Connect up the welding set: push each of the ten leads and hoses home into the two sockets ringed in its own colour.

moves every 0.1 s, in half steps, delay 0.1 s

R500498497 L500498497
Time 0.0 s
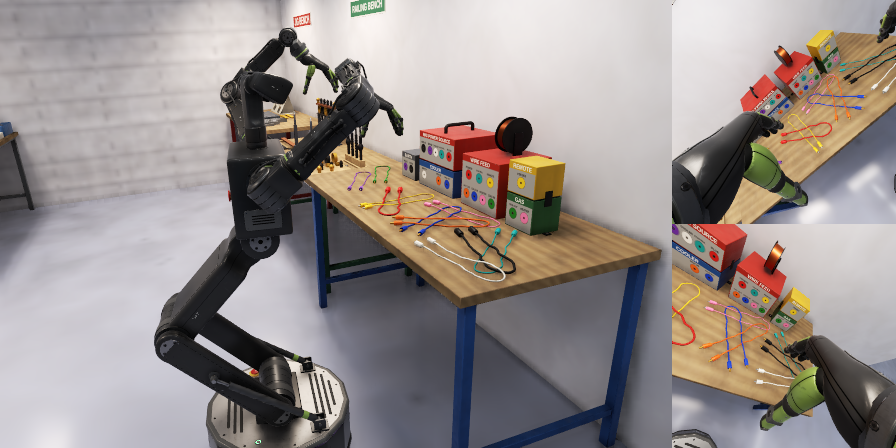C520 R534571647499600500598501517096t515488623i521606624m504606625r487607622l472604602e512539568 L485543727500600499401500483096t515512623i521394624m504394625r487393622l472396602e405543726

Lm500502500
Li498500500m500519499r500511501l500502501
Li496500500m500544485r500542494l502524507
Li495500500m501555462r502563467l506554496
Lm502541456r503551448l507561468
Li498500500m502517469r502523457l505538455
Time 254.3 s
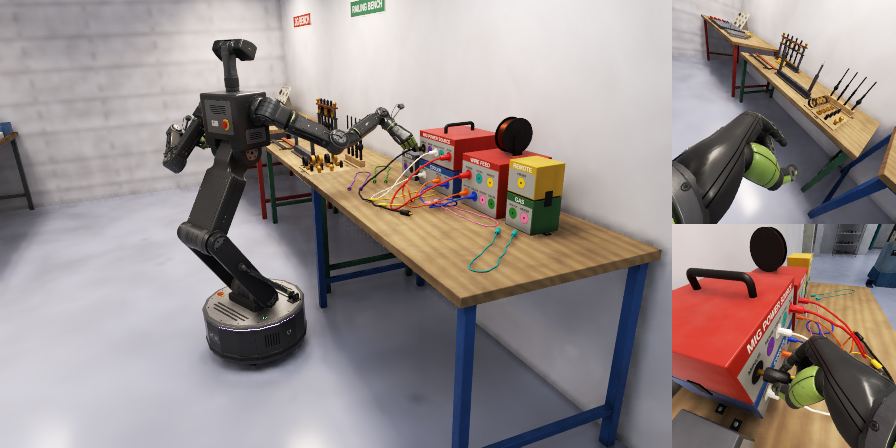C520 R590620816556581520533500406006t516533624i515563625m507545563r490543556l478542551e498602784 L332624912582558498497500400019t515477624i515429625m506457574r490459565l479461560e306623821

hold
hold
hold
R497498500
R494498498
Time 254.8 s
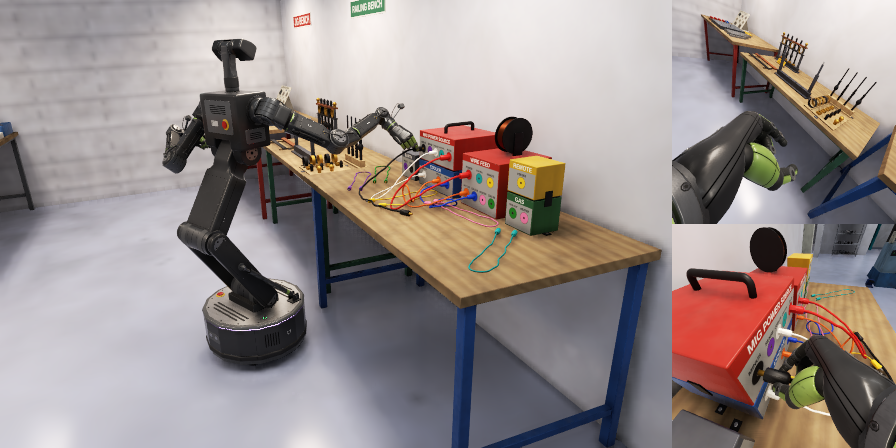C520 R590619816556581520533500406006t515533624i515563625m507545563r490543556l478542551e499602784 L331624912582558498497500400019t515477624i515429625m506457574r490459565l479461560e306623821

R492498497
R493496500
hold
hold
hold
R500498500501500498500
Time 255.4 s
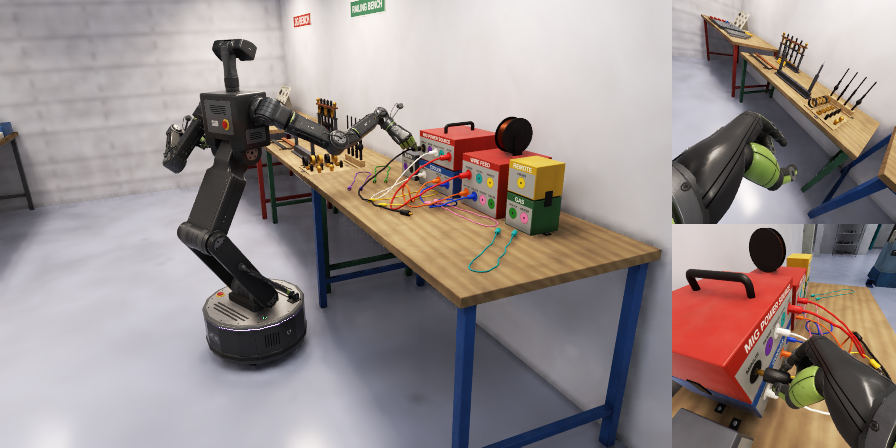C520 R589619816556581520533500406006t516533624i515563625m507545563r490543556l478542551e498603783 L332624912582558498497500400019t515477624i515429625m506457574r490459565l479461560e306623821

R502498501501500496500t504538481i509459477
R502498501
R502498501
R503496502
R505496504
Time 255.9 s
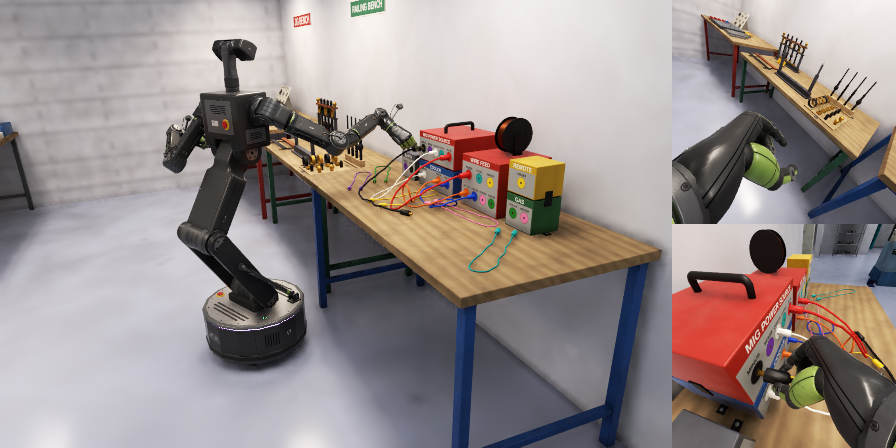C520 R590619816557579520533500406006t515533624i515563625m507545563r490543556l478542551e498603783 L332624912582558498497500400019t515477624i515429625m506457574r490459565l479461560e306623821

R503498502
hold
hold
R500496503
R504496505
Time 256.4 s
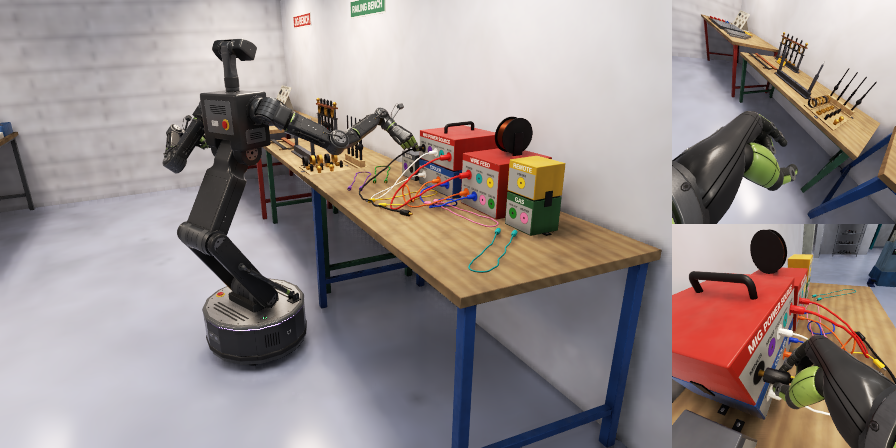C520 R591619817558579520533500406006t515533624i515563625m507545563r490543556l478542551e498603784 L332624912582558498497500400019t515477624i515429625m506457574r490459565l479461560e306623821

R507496508
R510498510
R512498511
R512500511t507537482i509459476
R510500513
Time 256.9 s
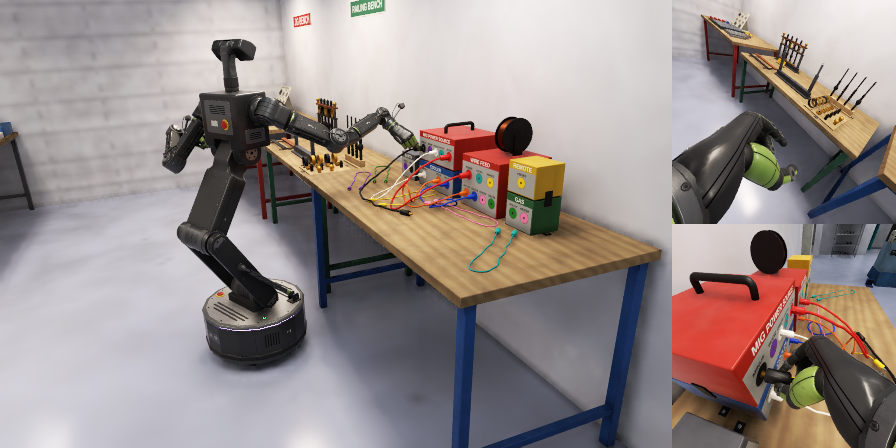C520 R592619817558579519532500405006t513534624i515564625m507545563r490543556l478542551e499601786 L331624912582558498497500400019t515477624i515429625m506457574r490459565l479461560e306623821

hold
hold
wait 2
R507498510
R509498514
R514498518
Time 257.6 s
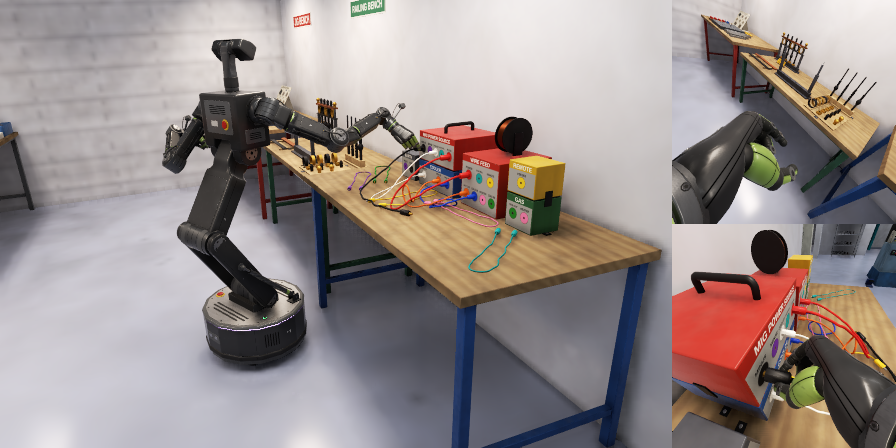C520 R593619817557580519532500405006t513534624i515564625m507545563r490543556l478542551e499601787 L331624912582558498497500400019t515477624i515429625m506457574r490459565l479461560e306623821

R516500519t508535483
R514500518t508537480i509458478
hold
R514500515
hold
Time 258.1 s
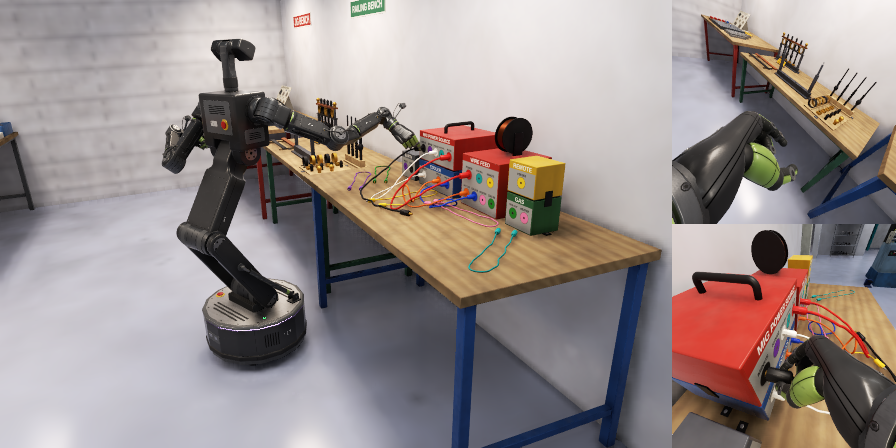C520 R593619818557580518531499405004t512537623i515567625m507545563r490543556l478542551e499599789 L331624912582557498497500400019t515477624i515429625m506457574r490459565l479461560e306623821

hold
R506500512t509534482
R502500511
R503502512
R507502515
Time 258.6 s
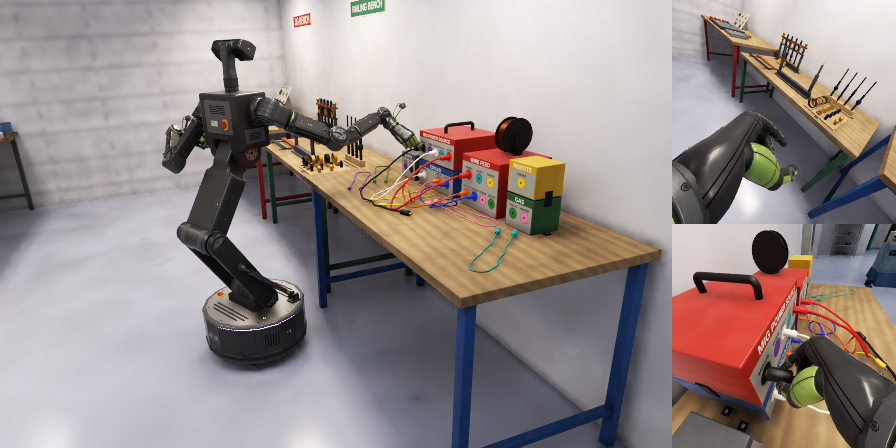C520 R593619818558580519532499405004t511538623i515568625m507545563r490543556l478542551e499600789 L331624912582558498497500400019t515477624i515429625m506457574r490459565l479461560e306623821

R513500517
R517500520
R520500520
R522500521
hold
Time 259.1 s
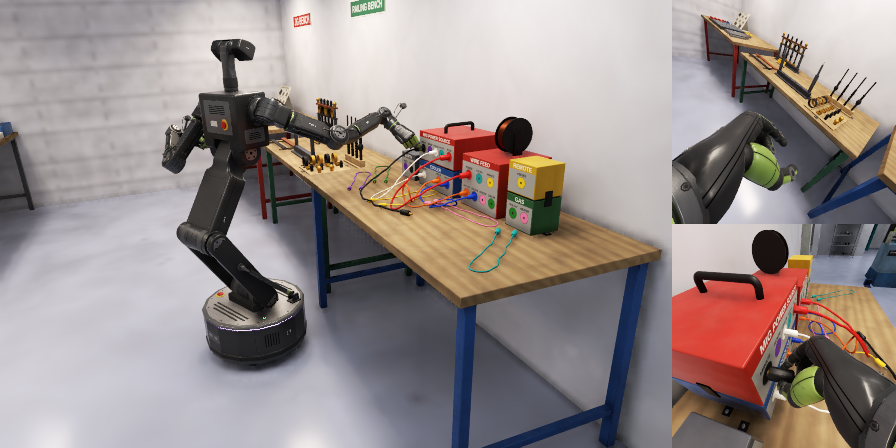C520 R594619819557580518531499405003t509539622i514569626m507545563r490543556l478542551e499599791 L331624912582557498497500400019t515477624i515429625m506457574r490459565l479461560e306623821

hold
hold
hold
R510502513t513537477i511448471
R507502508t510530484i508457481
R503500502t503511496i502484496
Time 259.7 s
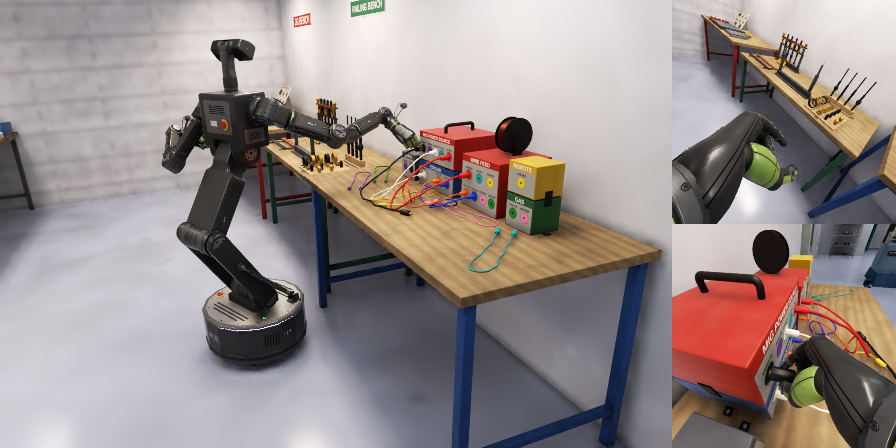C520 R594619819557580518531499405002t507541621i514570626m507545563r490543556l478542551e499598791 L331624912582557498497500400019t515477624i515429625m506457574r490459565l479461560e306623821

R500500500t500498500i500501500
R499500502t500497500i500503500
R499500502t500495500i500505500
R497500498t504487502i501503500m500499505r500498504l500499501
R489498494500498503500t506487503m500499506r500499504l501498505
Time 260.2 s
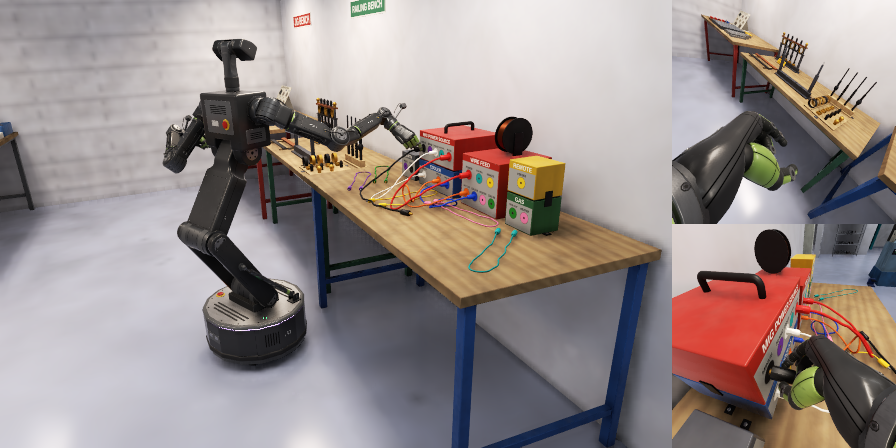C520 R594619819558579520533500406008t507537621i514574626m507545563r490543556l478542551e499600789 L332624912582558498497500400019t515477624i515429625m506457574r490459565l479461560e306623821

R480500487t506491502i501497499m500500506r500498507l500499504
R474502481499500504500i500494500m500500506r500500504l500499503e497512470
R474502481498500506500i500495500m500500505r500500503l500500502
R476500485t501499500m500500504r500500502
R484502491r500500502l501500502
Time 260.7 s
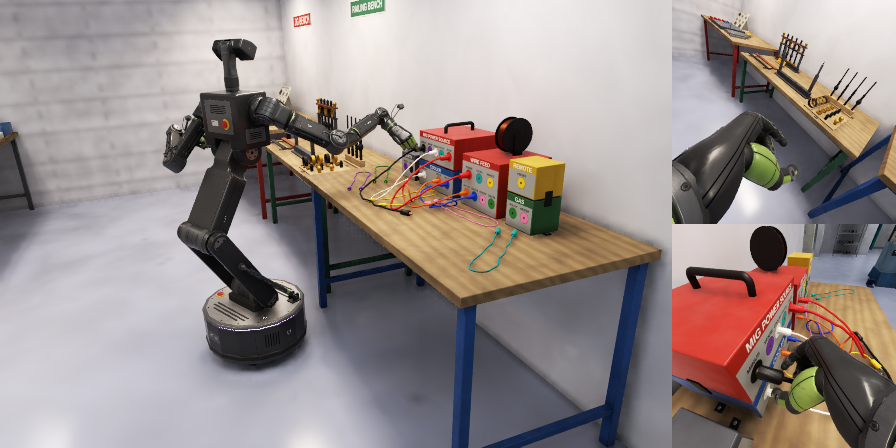C520 R589620816555581520534500406018t514525624i515571626m507544572r490541563l478540556e498603783 L332624912582558498497500400019t515477624i515429625m506457574r490459565l479461560e306623821

Rr500500502
Rr500500502l500500502
Rt501505501i500493500r500499501l500499502
Rt501511501i501487500r500499501
Rt501511500i501491500
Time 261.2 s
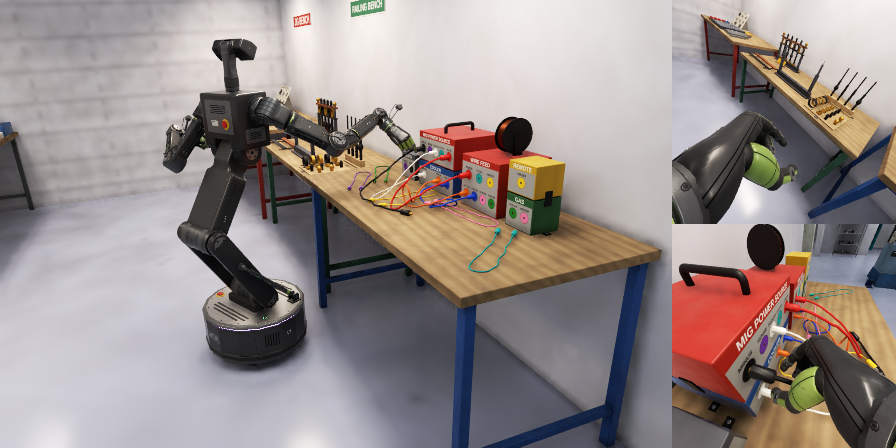C520 R587620815554582520534500406014t515526625i515567626m507544574r490541566l478539559e498604781 L332624912582558498497500400019t515477624i515429625m506457574r490459565l479461560e306623821

Rt500505500i501494500
Rt500504499i501495499
Rt501512496i502486495m500500498r500500498l501501498
R500496500t500506498i500493498m499500500r500500499l501500499
R502492501t502521492i504479491m500500498r500500498l500501498
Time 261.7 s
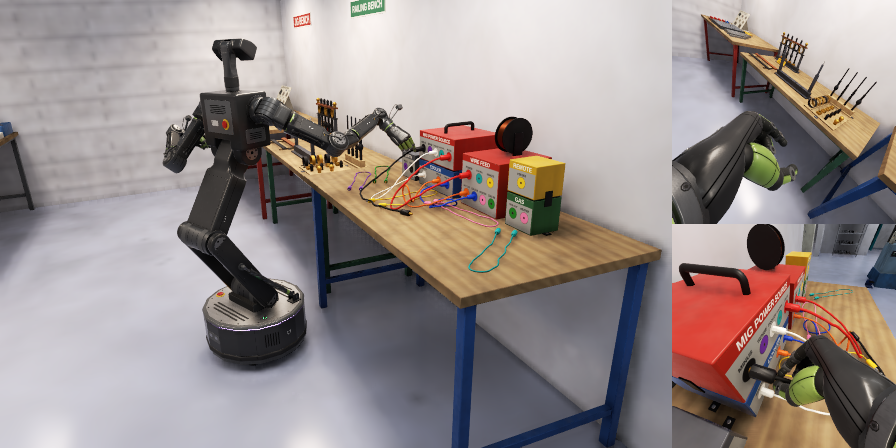C520 R587620815554582520534500406000t516536624i516556625m507544573r490540565l479539559e498604781 L332624912582558498497500400019t515477624i515429625m506457574r490459565l479461560e306623821

R502488501t505537480i508464478m500500497r500500497l500500498
R505490504t507546470i511456467l501500497
R506494505m500500497r500500497l501501498
R510496507m500500497r500500497l501501498
R511496508m500500497l500500498
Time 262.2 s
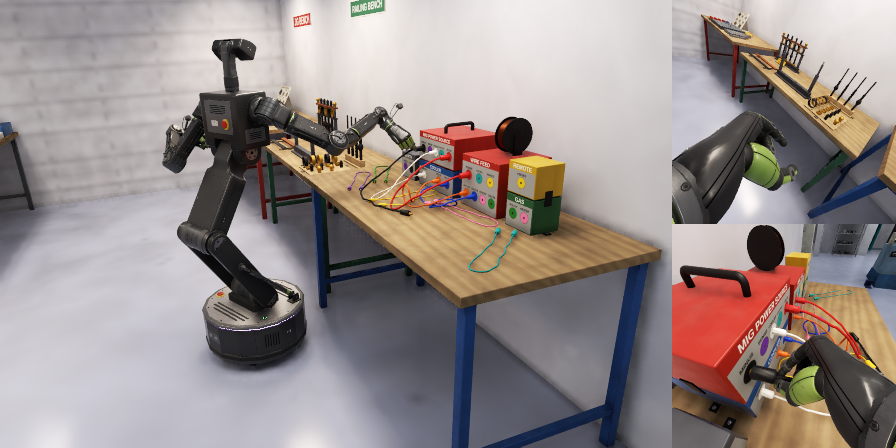C520 R588619815554582519533500406000t515539623i516558625m507544569r490540562l479540556e498603782 L331624912582558498497500400019t515477624i515429625m506457574r490459565l479461560e306623821

Rm500500497r500500497l500500498
Rt507542472m500500497l500500498
Rm500500497r500501497l500501498
Rm500500497l500501498
Rm500501498
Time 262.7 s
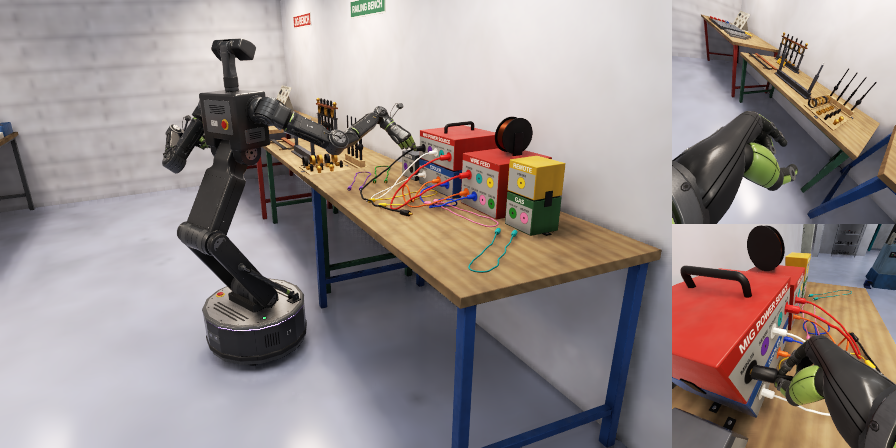C520 R588619815554582519533500406000t515540623i516559625m507544565r490541558l479541552e498603783 L331624912582557498497500400019t515477624i515429625m506457574r490459565l479461560e306623821

R510498510r499501499l500501499
R511500516
R513500517r500502499
R517500515
R520500513
R524498515
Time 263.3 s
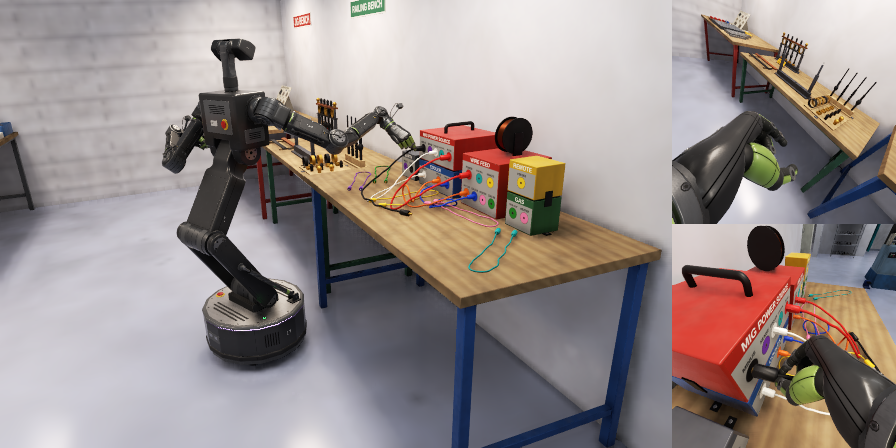C520 R588619816554582518533500405000t515541622i516560625m507545563r490543556l478542551e498602784 L331624912582557498497500400019t515477624i515429625m506457574r490459565l479461560e306623821

hold
R517500510
hold
hold
hold
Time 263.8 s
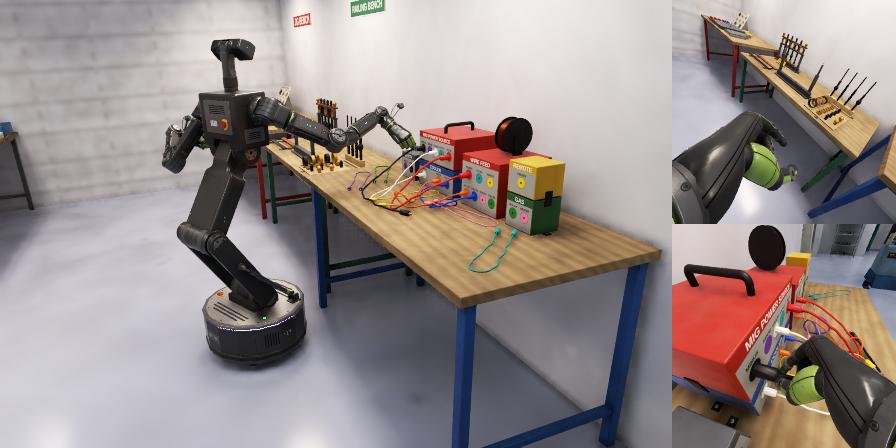C520 R589619817554582518532500405000t515541622i516560625m507545563r490543556l478542551e499601786 L331624912582557498497500400019t515477624i515429625m506457574r490459565l479461560e306623821

hold
R511498506
R506498502
R501500498
R497498498t507540474i511454471r499500500
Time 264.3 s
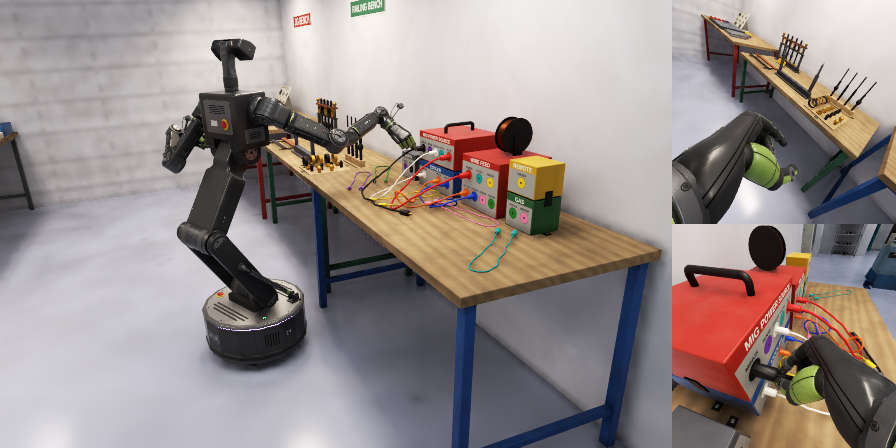C520 R588619816554582519533500406000t515541622i516560625m507545563r490543556l478542551e498602785 L331624912582558498497500400019t515477624i515429625m506457574r490459565l479461560e306623821

R497498498500498500500t504528485i507464481m500500502r499499502l500499501
Rt501502498i502490496m500500504r500498506l500499503
Rt500482502i500511501m500499506l501497506
Rt500479502i499515501m499499508r500499508l501498507
Rt500480502i499517501
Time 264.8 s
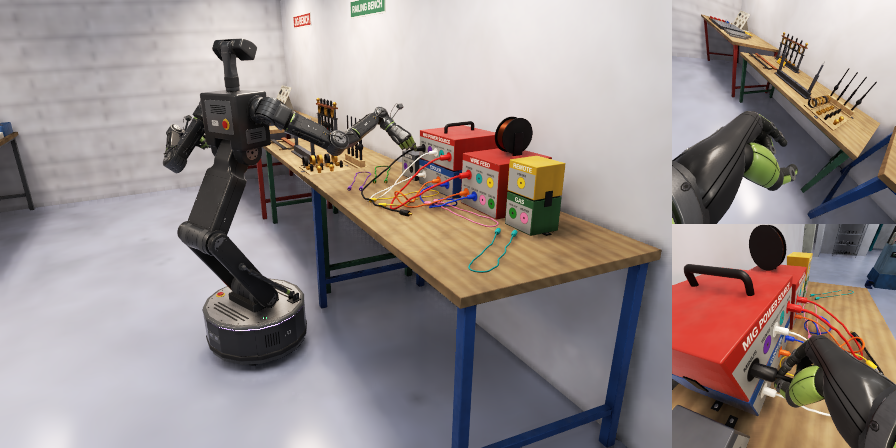C520 R588620816554582519534500406000t515537623i516560624m507545567r490541561l478540554e498603783 L332624912582558498497500400019t515477624i515429625m506457574r490459565l479461560e306623821

Rt500492500i499507500m500499504r500499503
Ri500501500m500500502r500500501
Rt500501500i500498500
Rm500500501
R498498499
R490488497
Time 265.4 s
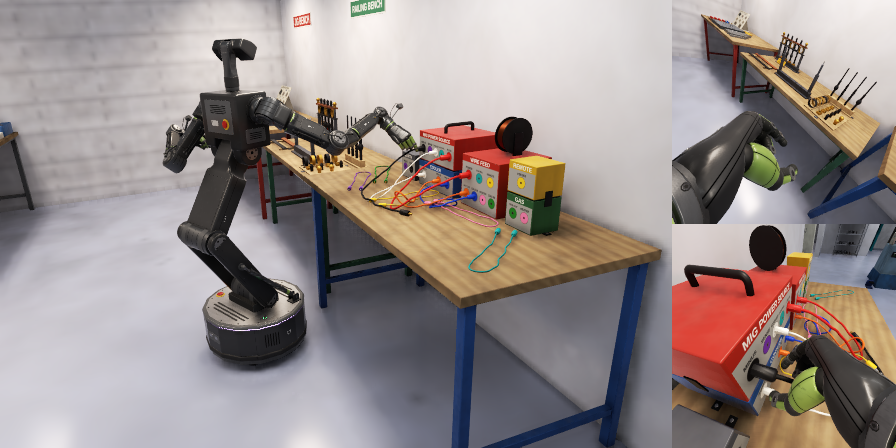C520 R588619816554582520534500406024t515520624i515574626m506544574r490540566l479539559e498603783 L332624912582558498497500400019t515477624i515429625m506457574r490459565l479461560e306623821

R476476492
R451462482
R432456474501498498500e493516445
R425464477504478495500
R430478483505456494500i500499500
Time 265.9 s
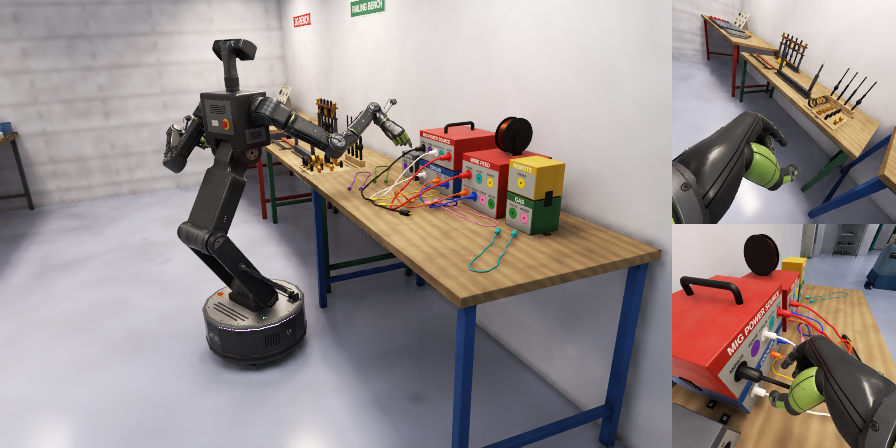C520 R578612813554581520535500406024t515520624i515574626m506543574r490540566l479539559e497606775 L332624912582558498497500400019t515477624i515429625m506457574r490459565l479461560e306623821

R446490492506442492500t500511498i501489498m500500499r500500499
R460498500507434490500t500503500i500497500m500501500r500499500
R465500507510432490500t501515497i501485497m500500499r500500499l500500499e458498392
R462500511512434491500t500497501i499503501m500500501r500500501l500500501e455490400
R453500517512434494500l500500501e453492416
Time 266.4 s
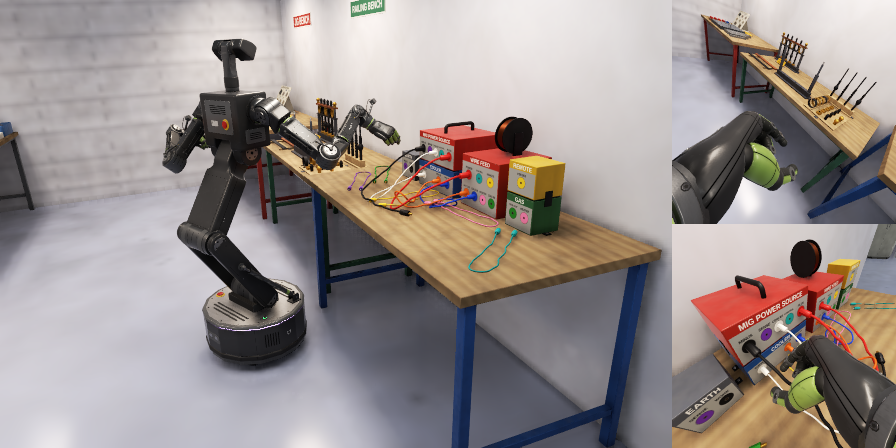C520 R564610813542575551577500437013t516527624i516566625m506544574r490540566l479539559e488610747 L331624912582558498497500400019t515477624i515429625m506457574r490459565l479461560e306623821

R445500521514436495500e454496431
R435500527512440497500
R426498533512444497500
R422500535511448498500
R421502536510452500500
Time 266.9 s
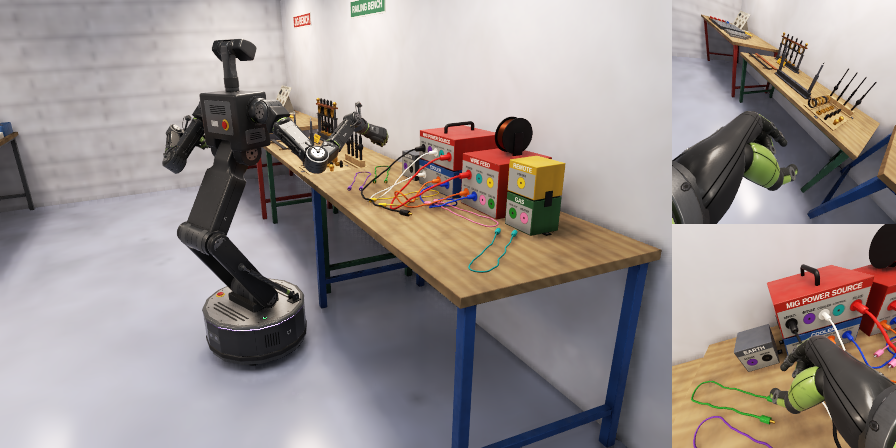C520 R546610820508567574599500490019t515523625i515570626m506544575r490540567l478539560e476609729 L331624912582558498497500400019t515477624i515429625m506457574r490459565l479461560e306623821

R429502532509460502500
R440502528506470502500
R457500521503482502500
R475500514502490501500
R488502509
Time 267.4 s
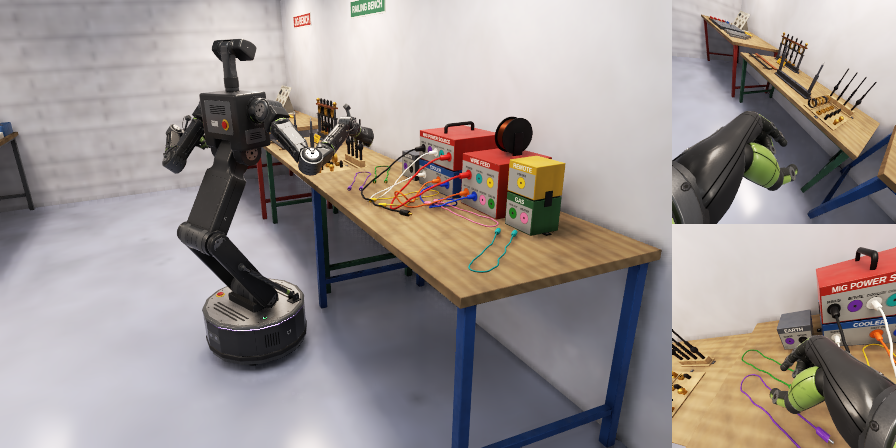C520 R527610827483562577598500522019t515523625i515570626m506544575r490540567l478539560e472609725 L331624912582558498497500400019t515477624i515429625m506457574r490459565l479461560e306623821

R498502503500498500500
hold
hold
hold
R500498503
B500499499
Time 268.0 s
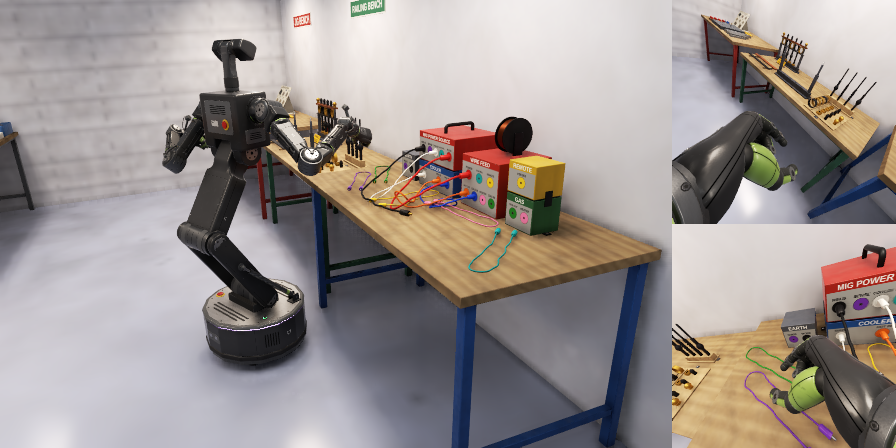C520 R525610828481561577597500524019t515523625i515570626m506544575r490540567l478539560e471609725 L331624912582558498497500400019t515477624i515429625m506457574r490459565l479461560e306623821

B500494497
B501488495
B501481492
B501475489
B501469486
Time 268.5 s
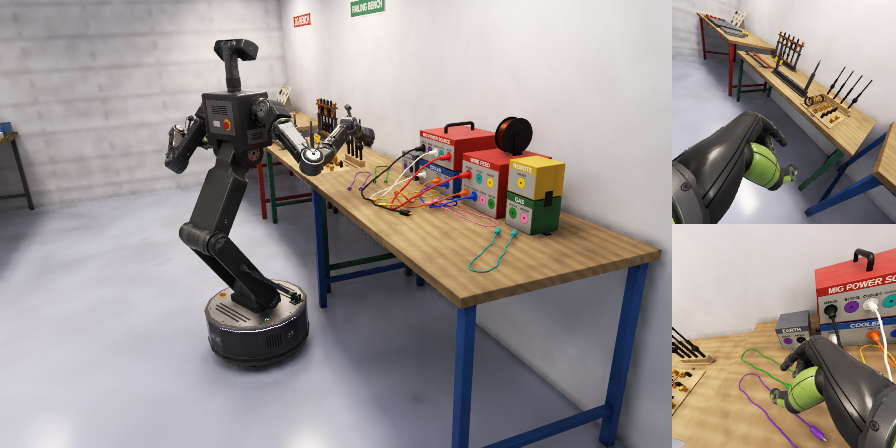C520 R530610821483562577597500522019t515523625i515570626m506544575r490540567l478539560e474609721 L337624909582557496495500400019t515477624i515429625m506457574r490459565l479461560e309623819

B501464484
B501459481
B501454479
B501449477
B502446475
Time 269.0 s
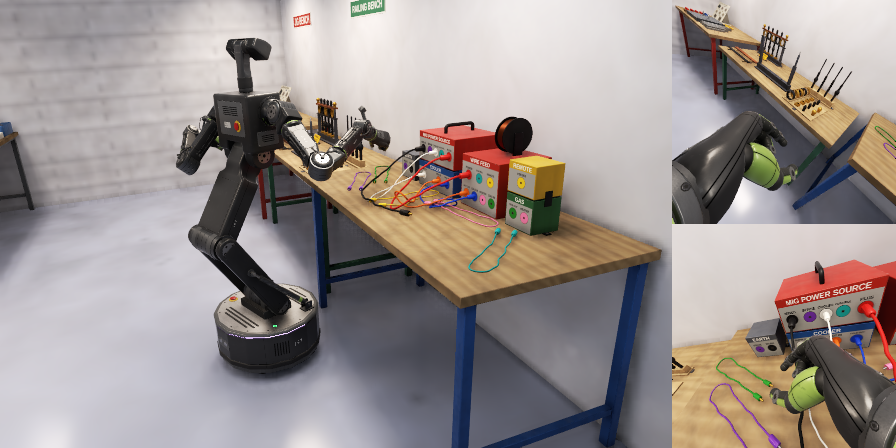C520 R546610796488562578599500515019t515523625i515570626m506544575r490540567l478539560e483609701 L361624897581557490488500401019t515477624i515429625m506457574r490459565l479461560e325623809

B502442474
B501440473
B501437471
B501436470
B501435470
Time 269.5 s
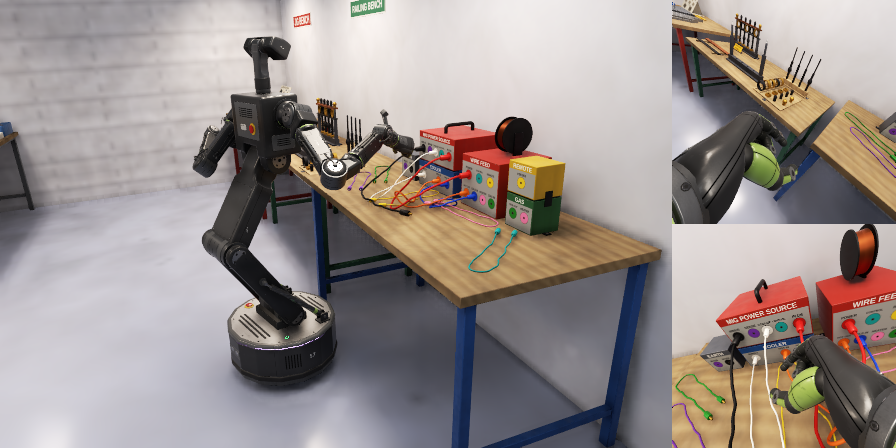C520 R568610756496562579600500505019t515523625i515570626m506544575r490540567l478539560e494609669 L394624876580558482478500402019t515477624i515429625m506457574r490459565l479461560e349623793

R502500501 B501435471
B502435471
B502436471
B501437471
B501440472
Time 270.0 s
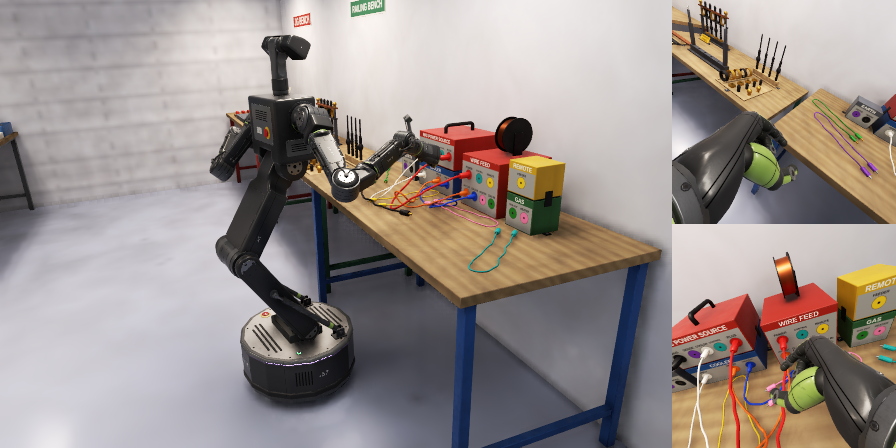C520 R587610711505561579600500494019t515523625i515570626m506544575r490540567l478539560e504609633 L427624849577558473467500405019t515477624i515429625m506457574r490459565l479461560e373623772

B501442474
B501446476
B501450477
B502454479
B502459481
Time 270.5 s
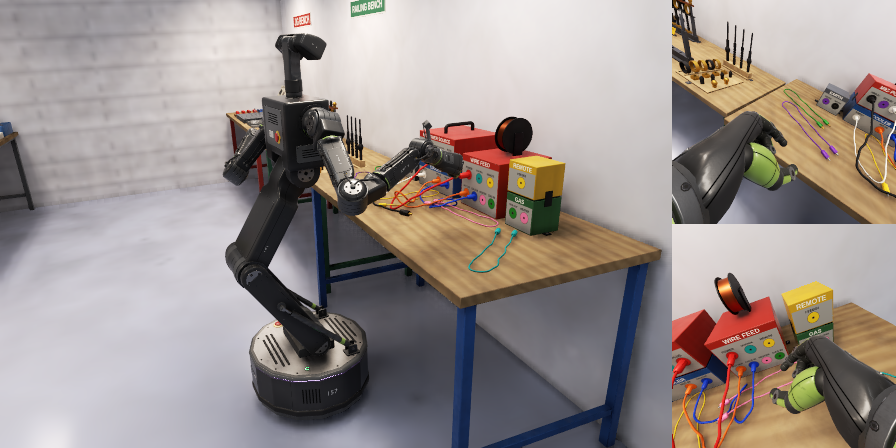C520 R598610671512561578599500485019t515523625i515570626m506544575r490540567l478539560e508609600 L452623824574558466459500409019t515477624i515429625m506457574r490459565l479461560e391623752

B501464484
B501470486
B501475489
B501482491
B500488494
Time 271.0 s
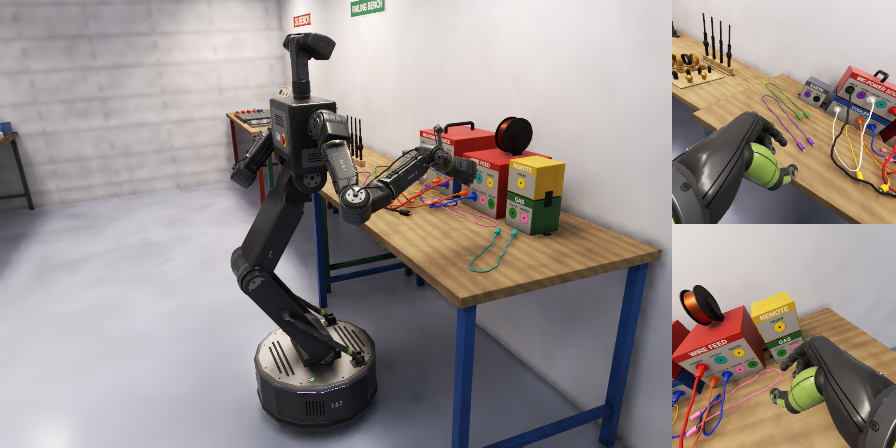C520 R603610648516561577598500479019t515523625i515570626m506544575r490540567l478539560e509609581 L465623808572558462454500411019t515477624i515429625m506457574r490459565l479461560e402623739

B500494497
hold
hold
hold
hold
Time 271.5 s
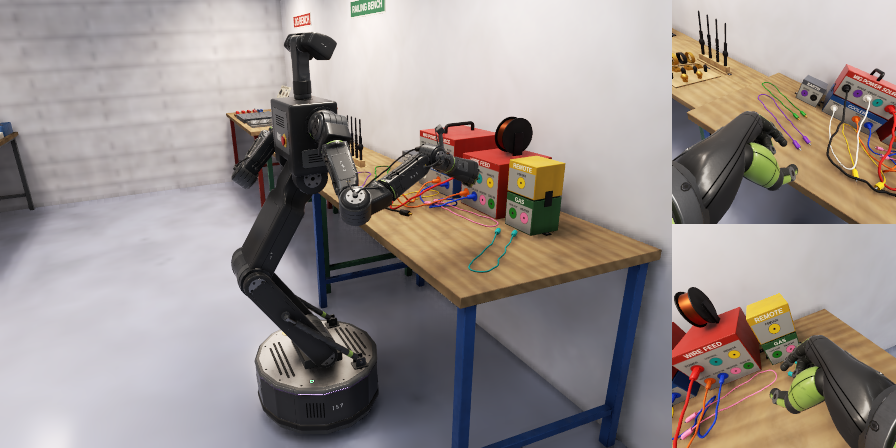C520 R603610645517562577598500479019t515523625i515570626m506544575r490540567l478539560e509609577 L467624807572558462453500412019t515477624i515429625m506457574r490459565l479461560e403623736

L516496505t500503500i500497500
R502500501 L535492513500500503500
L563488526504502505500i500498500
L589482538505502506500
L607478544504502508500
